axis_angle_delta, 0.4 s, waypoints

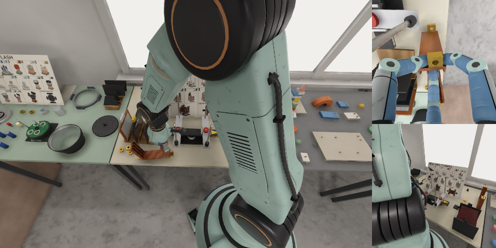R 357 126 158, 1 0 -100, -51 86 0, 15, tips 0 -17 144, 17 11 146, -9 4 145. Base. Camera 33 177 771, 50 -26 -83, -46 -89 0

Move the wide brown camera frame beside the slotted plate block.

position: 0.0 0.0 -1.7; rotation: 0.78 -0.62 -0.08 0.2; gripper: 0.0; thumb: 0.2 0.8 -0.3; index: -3.2 -1.7 -2.5; middle: 2.2 0.1 -1.3
base: 0.0 0.0 0.0
